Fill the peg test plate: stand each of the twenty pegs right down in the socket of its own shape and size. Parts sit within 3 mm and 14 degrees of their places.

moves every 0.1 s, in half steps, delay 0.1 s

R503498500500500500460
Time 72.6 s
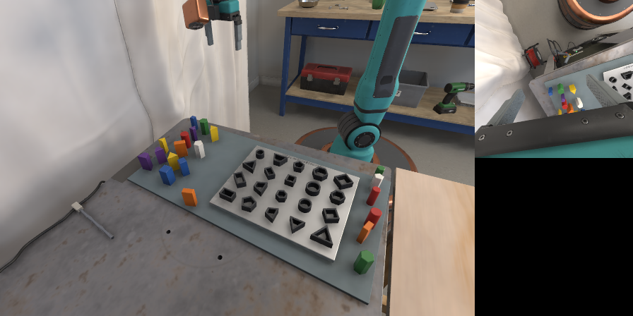C540 R484560464500600500579500439110

R498504497500500500460
R491514492500498500460
R479530483500498500460
R466548473500498500460
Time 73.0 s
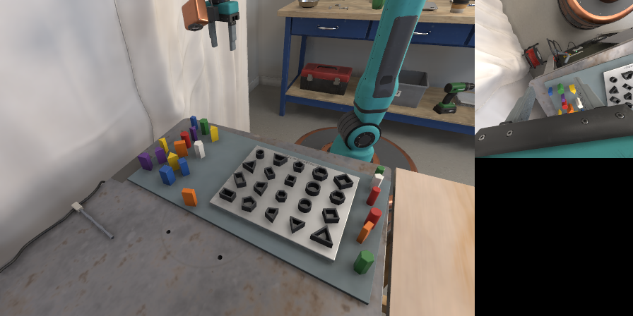C540 R482561464500600500579500439048

R452568464500496500500
R442586456
R430594450498496501500
R422592443498496501500
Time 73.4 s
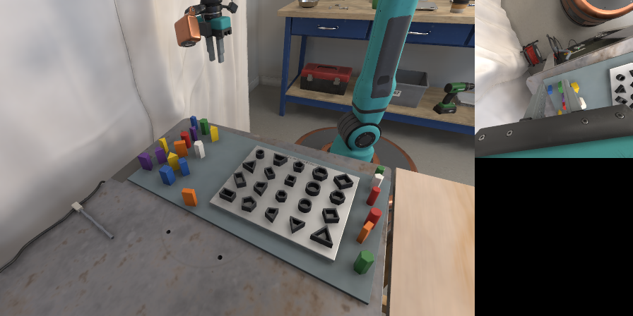C540 R474573458501600500580500441029

R416584438
R409574433500496503500
R410578434500496503500
R420590440501496502500
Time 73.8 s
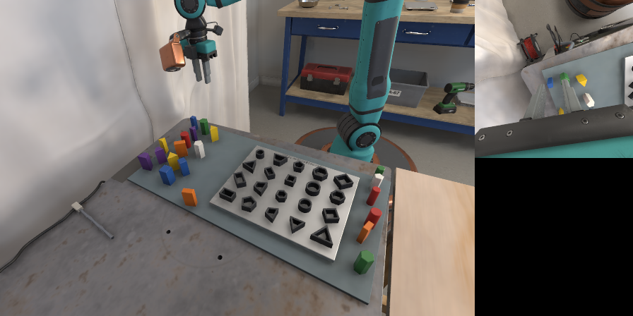C540 R461585448500600500582500442029

R438598454500496500500
R457598467500496500500
R475582481498496501500
R488562489
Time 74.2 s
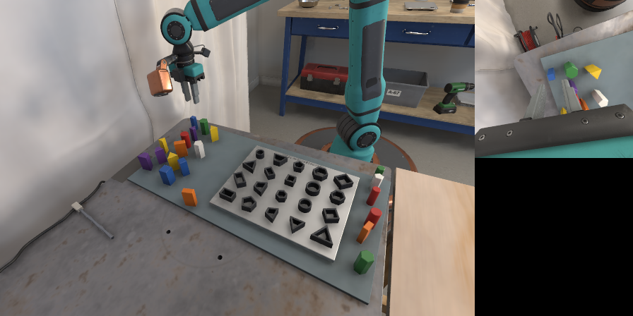C540 R452600442501600500583500444029

R497540495
hold
R503508501
hold
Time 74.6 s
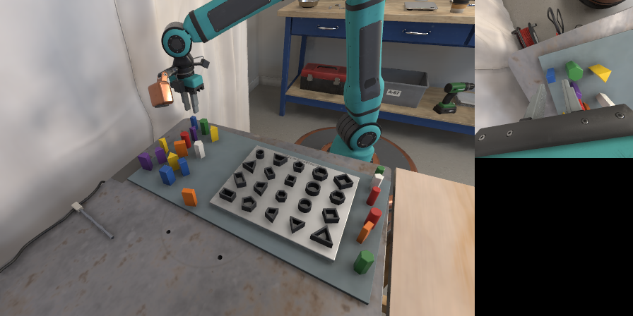C540 R452605442500600500583500444029

R501498502500498500500
hold
hold
R503498501
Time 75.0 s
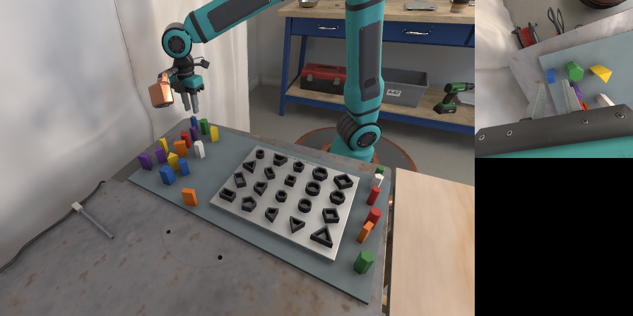C540 R451605442500600500584500445029

R501506502
R501516504501498502500
R499524506501496502500
R498532508
R499544506
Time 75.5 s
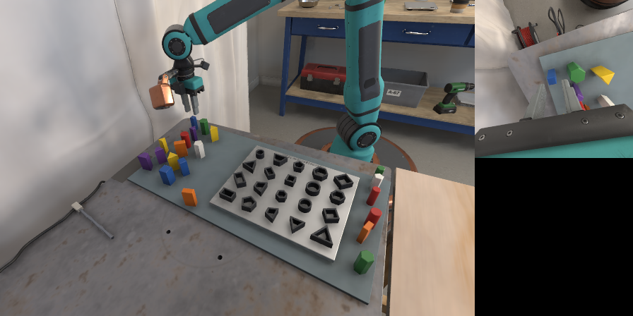C540 R451608442500600500584500446029

R500558504500498500500
R501556502
R501544502
R503524501
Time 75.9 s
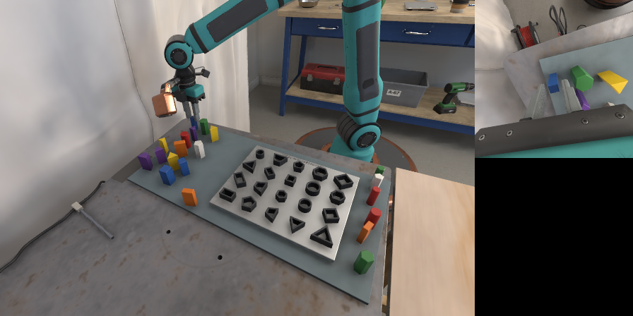C540 R451616443500600500585500447029

R503510501
hold
R502500499500500500471
R502498499
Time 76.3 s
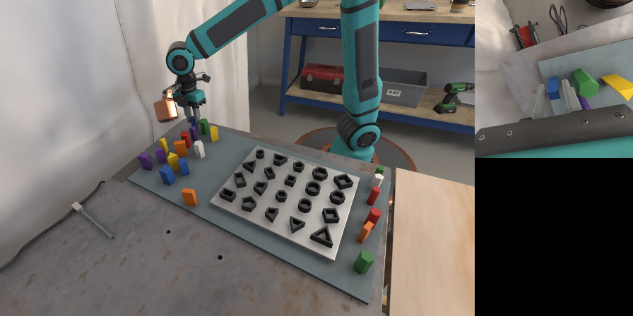C540 R451618443500600500585500447029

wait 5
R503496501
R504494502
hold
hold
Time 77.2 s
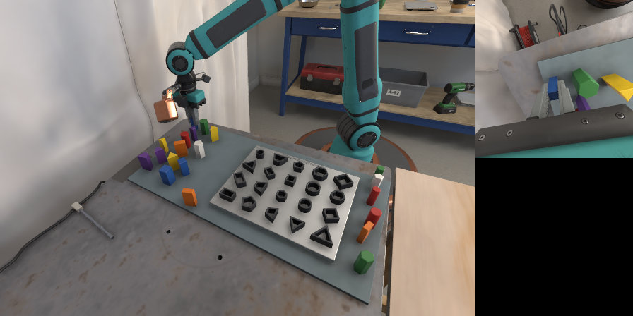C540 R451618443500600500585500447015

hold
hold
R503480501
R503462501
R504432500
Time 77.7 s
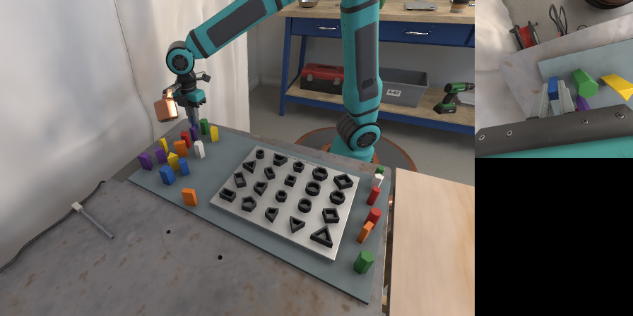C540 R451617443500600500585500447015

R507410496
R524392478
R546388457
R573408428
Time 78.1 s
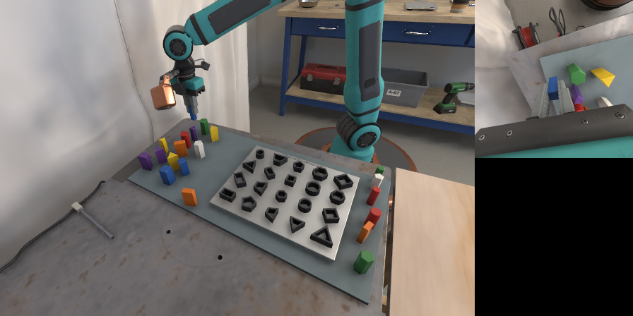C540 R453603441500600500585500447015

R594434410
R607464395
R614482388
R617492386
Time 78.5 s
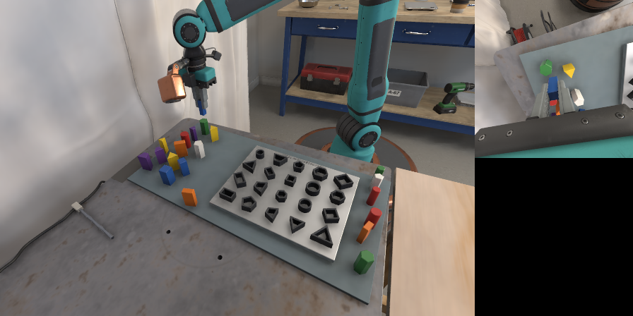C540 R467595426500600501585501447015

R619496385
R619498385497498499500
R619498385
R619498385
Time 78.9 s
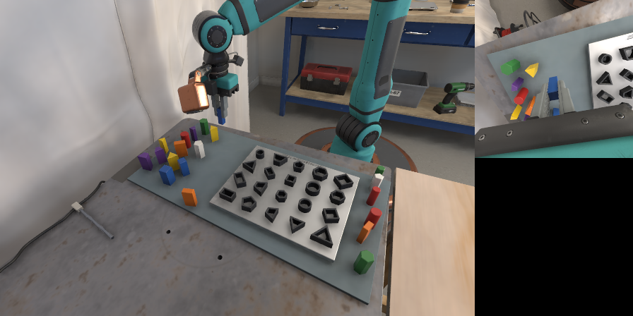C540 R484595409500600501585501447015

R619498384
R619498384
R618498383
R618500383
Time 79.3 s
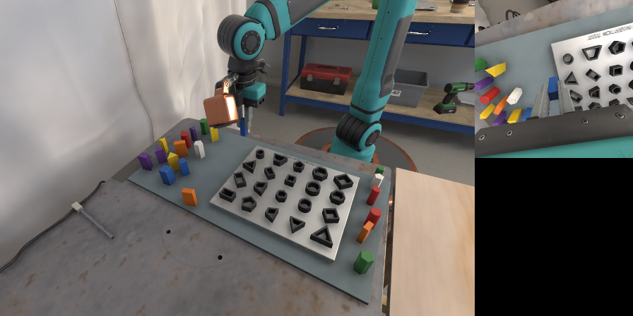C540 R502595392499600501585501448015

R618502383
R617510385
R613524390
R594544409
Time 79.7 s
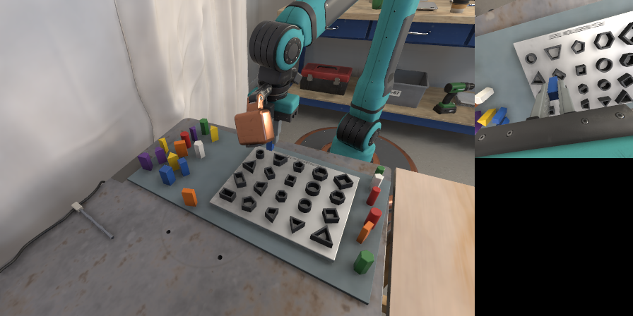C540 R519596375499600501585501448015

R572558430499498498500
R544560457
R522554479
R509534492
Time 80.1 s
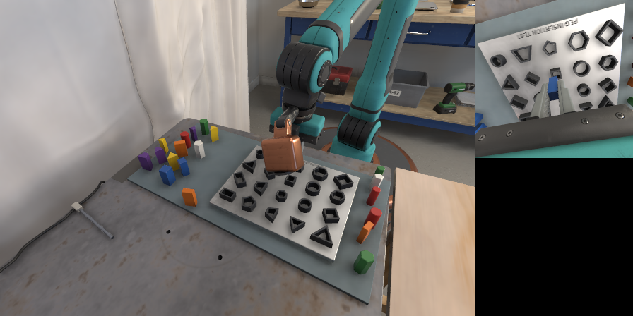C540 R527604366500600501586500448015

hold
R503506501
hold
hold
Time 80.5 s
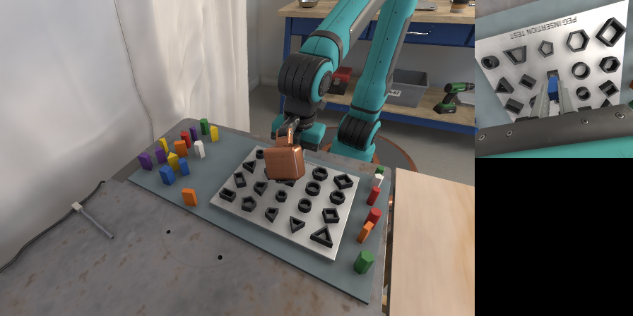C540 R528607366500600500586500449015

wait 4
R498498501
hold
hold
R498508501498502501500
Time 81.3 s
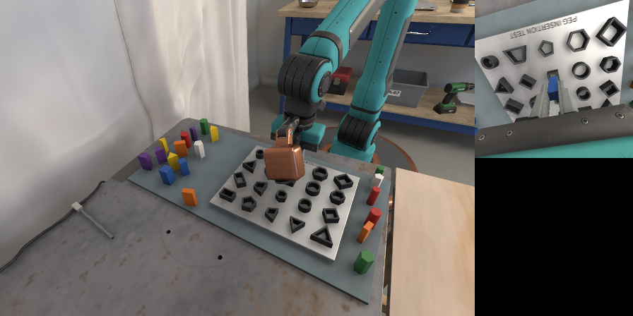C540 R528607366500600500586500448015

R498518501
R498526501
R498526501498502501500
R498526501
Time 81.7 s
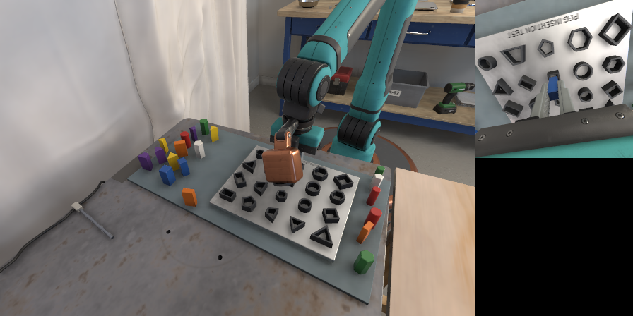C540 R527610366500600500585500448015

R501526502
R501528502
R501532502
hold
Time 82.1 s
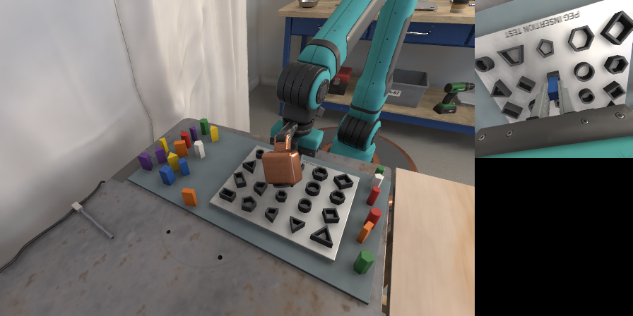C540 R527612366499600498585500447016

R498528501
R499504503501500502500
hold
hold
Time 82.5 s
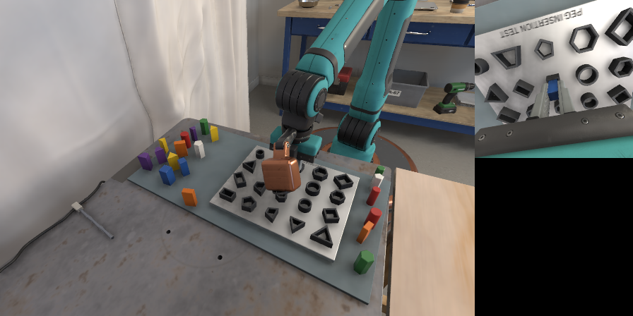C540 R527615366500600499585500447015

hold
R501500502501500502514
R501500502501500502510
hold
R501496502
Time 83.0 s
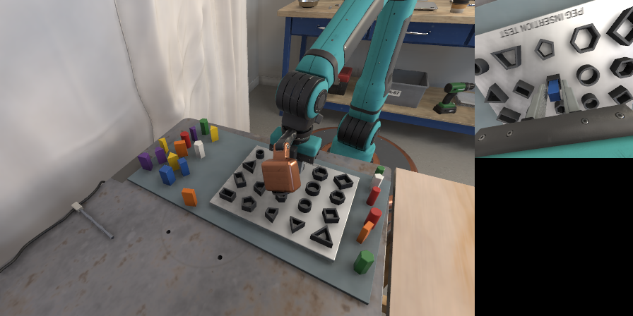C540 R527616366499600500585501447025

R501488502
R501474502
R503454498
R510432494
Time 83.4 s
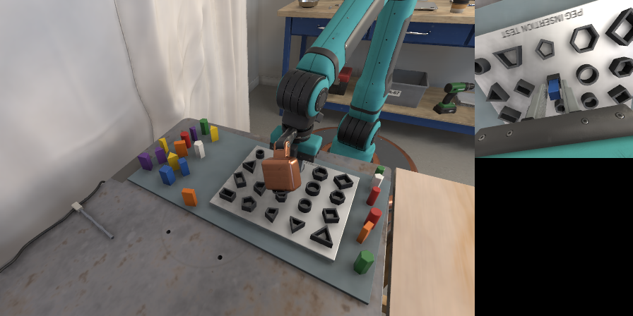C540 R527613366499600500585501447025

R530426477
R559432454
R586450430500498500500
R606468416500496500500
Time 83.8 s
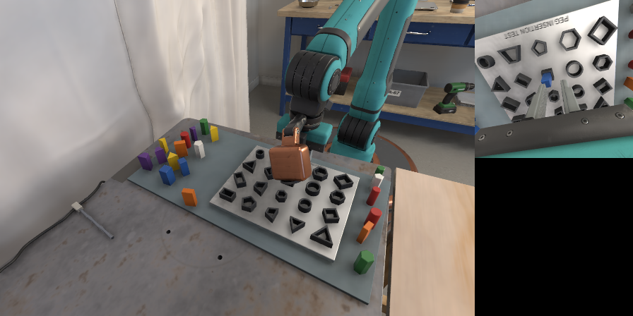C540 R533603361499600500585501447025

R613484409499494498510
R615492409499494498500
R617500407499494498500
R618506408499494498500
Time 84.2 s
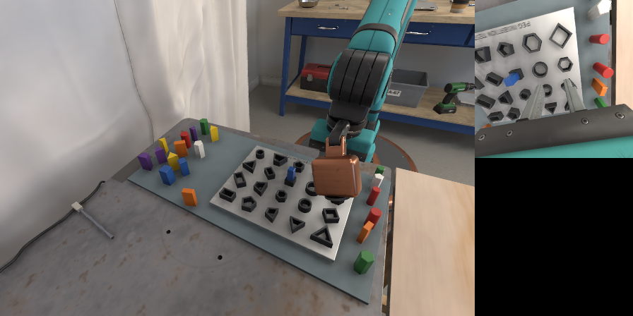C540 R550601347499600500587501450035

R610516414499494498500
R594528426499494498500
R570536445
R546536463499496498500
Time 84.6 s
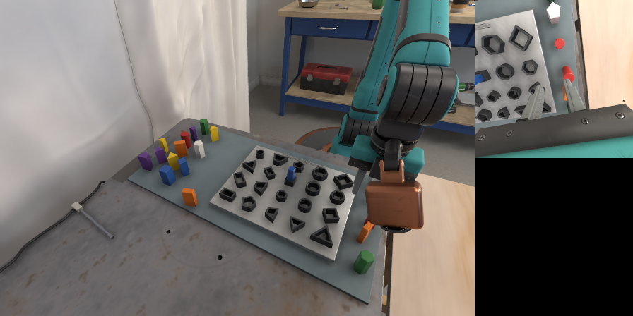C540 R565605335499600500588501453035

R526530481
hold
hold
hold
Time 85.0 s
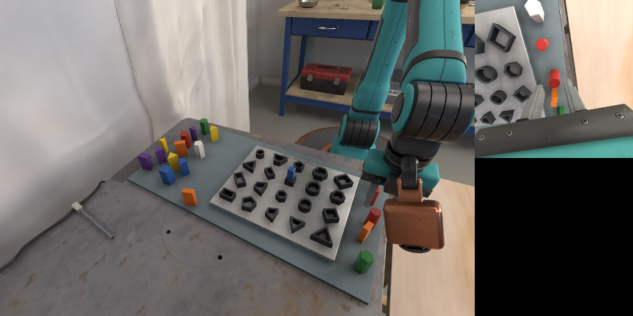C540 R568609333499600500589501454035

R501500502500500500500
hold
hold
R499508503
R499520503502498499500
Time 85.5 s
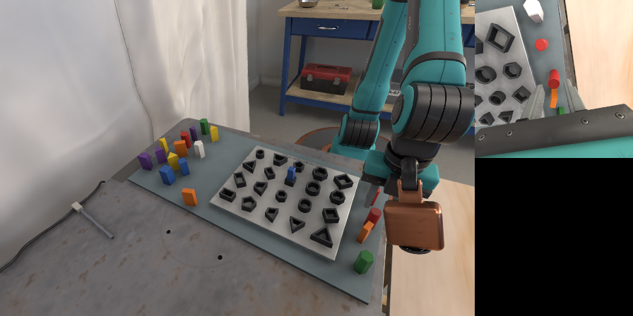C540 R568609333499600500589501454035

R499536503
R500548500
R500546500
R500538500
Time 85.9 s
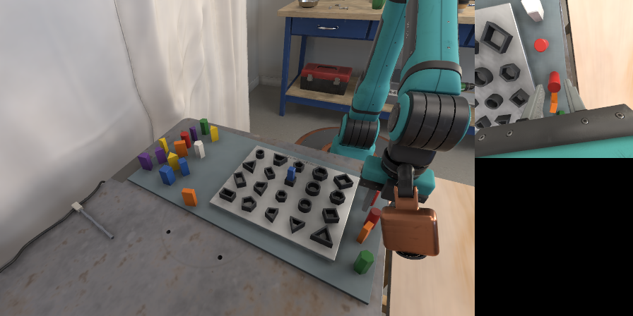C540 R568614333500600501589501454035

R501524502
hold
hold
R499498503500500500465
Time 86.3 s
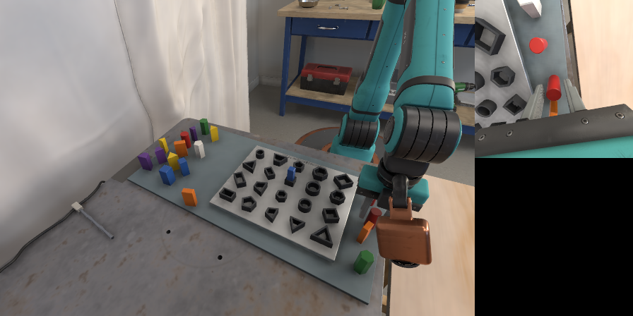C540 R568619332500600501589501454035

hold
hold
R501498502
hold
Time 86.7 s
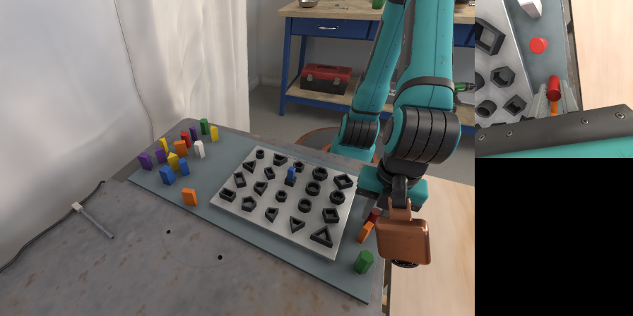C540 R568619333500600501589501454022

hold
R501484502
R501468502
R499442503
R497420504
R482402509
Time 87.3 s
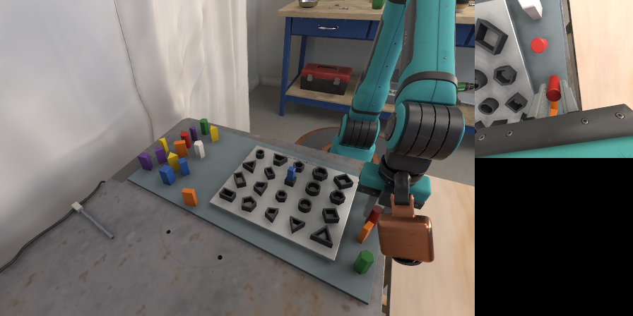C540 R568614333500600501589501454022

R463392515
R432404526
R405424534
R384454542498500501500
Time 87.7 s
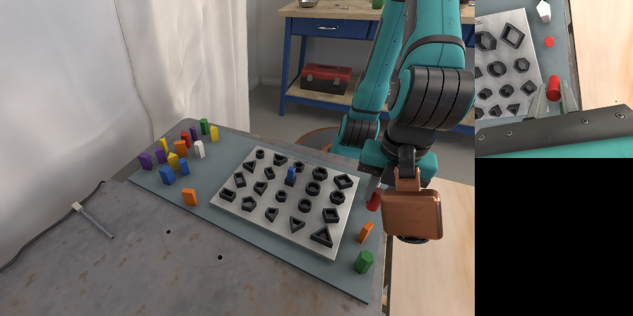C540 R562599335500600501589500454022

R373478546
R371506547498500501500
R376530544
R401552535
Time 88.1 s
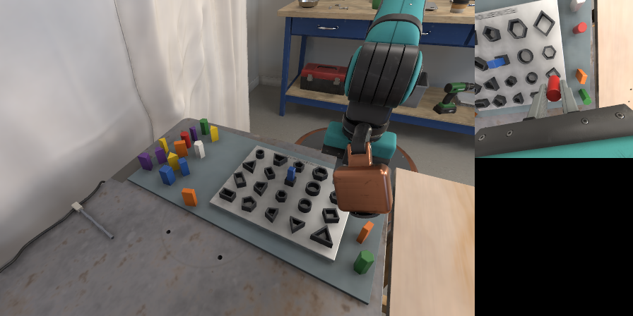C540 R544596341500600500589499454022

R432564526
R463562515498500501500
R484550508
R493532504
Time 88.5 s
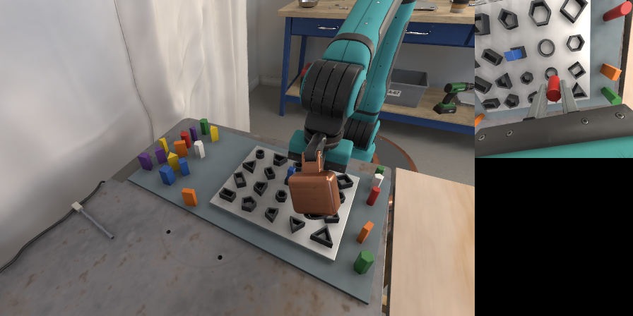C540 R533605344500600500589499454022

hold
hold
hold
hold
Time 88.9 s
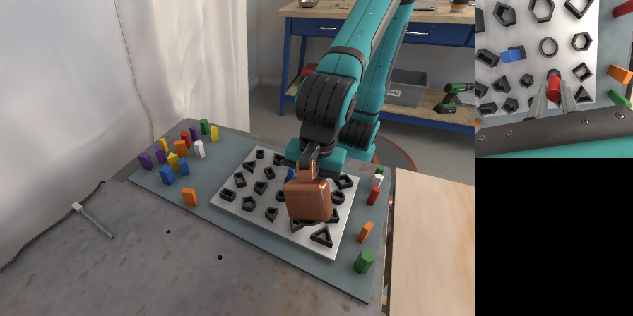C540 R532608345500600499589499454022

R501504502503500501500
R501510502504500503500
R503516501
R503518501
R501522502
